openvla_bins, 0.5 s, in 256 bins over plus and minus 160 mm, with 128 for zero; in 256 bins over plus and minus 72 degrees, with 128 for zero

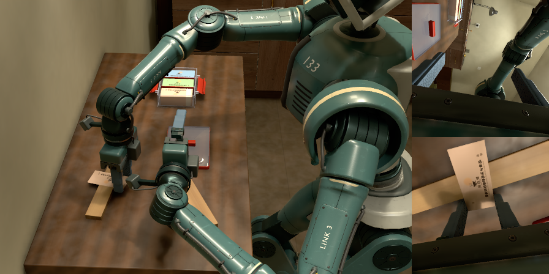R -193 99 1247, -1 80 60, 25 -58 78, 45. L -53 1 1167, 8 -60 80, 1 -80 -60, 110. Base. Camera 849, 1 -80 -60

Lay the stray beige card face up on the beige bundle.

151 75 163 128 126 126 101 128 128 128 128 128 128 255 128 128 128
